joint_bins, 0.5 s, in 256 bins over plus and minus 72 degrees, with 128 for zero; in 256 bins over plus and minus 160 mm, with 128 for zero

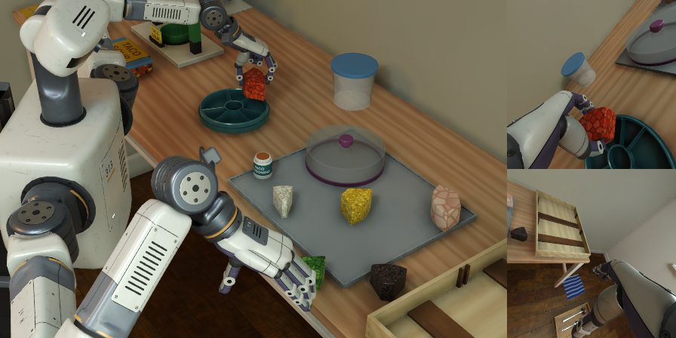R joints 93 73 -48 120 -93 103 -137, 437 -331 334, 0 0 -100, 100 0 0, 96, tips 15 -12 123, 21 106 124, 4 106 125, -13 107 122, -28 104 102. L joints 71 120 -83 102 97 -41 0, 324 663 104, 0 0 -100, -95 -31 0, 51, tips 15 -12 124, 24 -78 125, 6 -79 125, -10 -42 56, -22 -41 51. Torso joints 672. Base. Camera 507 -1153 1156, -8 80 -59, 100 10 -1

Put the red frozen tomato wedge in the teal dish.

128 128 128 128 128 128 128 255 128 128 128 128 128 128 128 128 128 128 128 128 128 128 128 128 124 116 125 128 140 125 97 128 128 128 128 128 128 128 128 128 128 128 128 128 128 128 128 128 128 128
